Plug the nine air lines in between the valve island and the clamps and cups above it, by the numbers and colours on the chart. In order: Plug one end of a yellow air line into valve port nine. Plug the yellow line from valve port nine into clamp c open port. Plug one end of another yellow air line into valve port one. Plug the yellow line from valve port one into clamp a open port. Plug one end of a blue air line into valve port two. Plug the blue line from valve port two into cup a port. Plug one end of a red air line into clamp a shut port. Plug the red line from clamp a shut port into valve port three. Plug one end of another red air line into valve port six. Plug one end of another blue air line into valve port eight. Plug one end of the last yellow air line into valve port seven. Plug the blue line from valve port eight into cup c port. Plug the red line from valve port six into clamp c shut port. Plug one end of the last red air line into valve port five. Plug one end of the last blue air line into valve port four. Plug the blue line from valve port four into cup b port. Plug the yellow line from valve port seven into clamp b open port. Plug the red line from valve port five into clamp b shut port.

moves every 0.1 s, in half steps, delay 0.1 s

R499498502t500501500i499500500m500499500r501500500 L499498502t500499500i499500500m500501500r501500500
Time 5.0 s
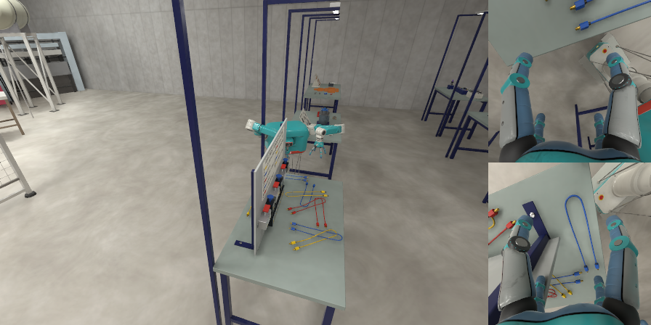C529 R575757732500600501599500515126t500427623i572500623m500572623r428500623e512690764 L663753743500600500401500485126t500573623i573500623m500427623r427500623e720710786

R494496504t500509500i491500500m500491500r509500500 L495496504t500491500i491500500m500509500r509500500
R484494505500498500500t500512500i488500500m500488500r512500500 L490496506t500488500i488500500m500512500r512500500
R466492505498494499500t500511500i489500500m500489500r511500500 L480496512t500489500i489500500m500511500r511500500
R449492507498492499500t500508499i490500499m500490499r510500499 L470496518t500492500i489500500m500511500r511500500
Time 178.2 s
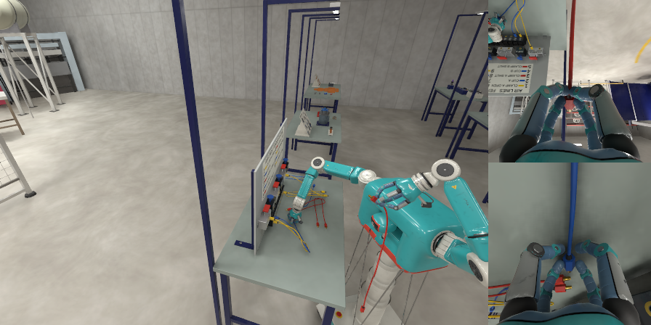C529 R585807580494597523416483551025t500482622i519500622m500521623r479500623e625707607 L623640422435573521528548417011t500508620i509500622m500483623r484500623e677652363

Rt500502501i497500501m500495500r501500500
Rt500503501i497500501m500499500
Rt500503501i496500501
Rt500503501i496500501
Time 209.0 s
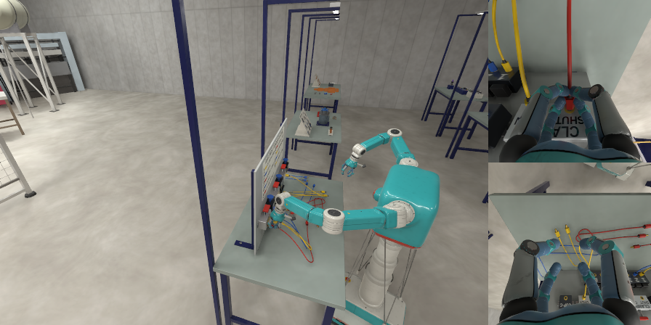C529 R691747643477597508412483455044t500471624i529500623m500528623r471500623e770679660 L542758516481598506543513411011t500508621i508500621m500483623r483500623e601698461

Lt500476480i465500465m500540464r540500464
hold
L500498500t500476480
L489500503
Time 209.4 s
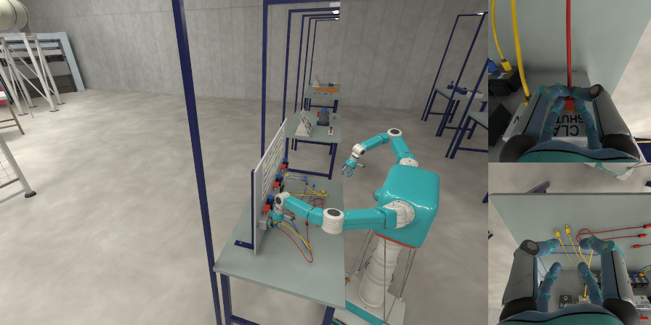C529 R691747643477597508412483455044t500471624i529500623m500528623r471500623e770679660 L541758516481598506543513411011t500508620i508500621m500483623r483500623e601698461

L478500507
L470498509
L465500511
L470500509
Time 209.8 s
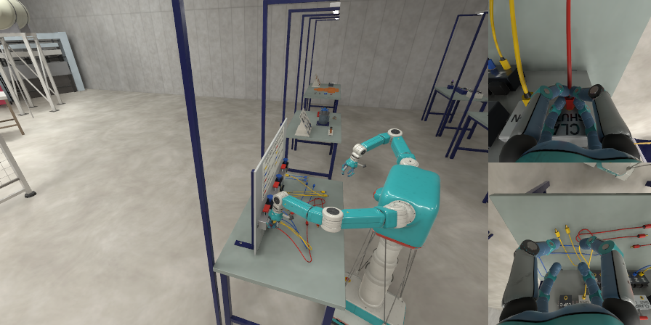C529 R692746643476597508412482455044t500471624i529500623m500528623r471500623e770679660 L539758517483598505543512410011t500508620i508500621m500484623r484500623e601699465

L470500509
L492504503500500500500
hold
hold
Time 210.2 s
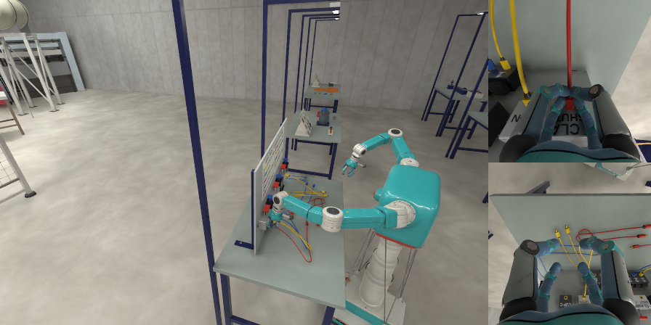C529 R691747643477597508412482455044t500471624i529500623m500528623r471500623e771679660 L539758517483598505543512410011t500508620i508500621m500484623r484500623e601700465

hold
hold
L493504501
L496502500
